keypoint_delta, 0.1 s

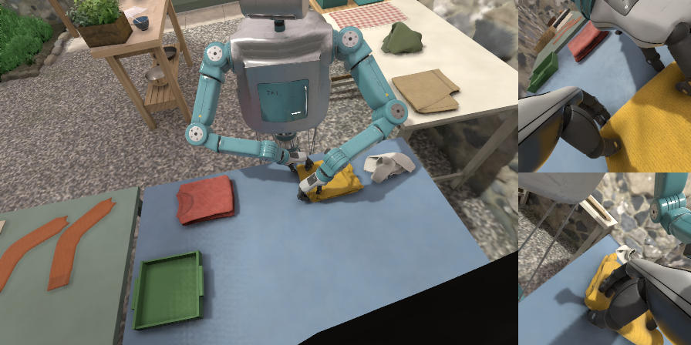R 75 912 689, 16 99 3, 97 -16 16, 36, tips 15 21 124, 21 72 126, 4 73 125. L 107 911 554, 15 99 3, 97 -15 21, 37, tips 15 -21 124, 21 -73 125, 4 -73 125. Base. Camera 938, -10 80 60, 99 12 0

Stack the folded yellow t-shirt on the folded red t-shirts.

R500503500496500499504499501t500500500i500500500m500500500 L500503500505499502496500500t500500500i500500500 B500500500
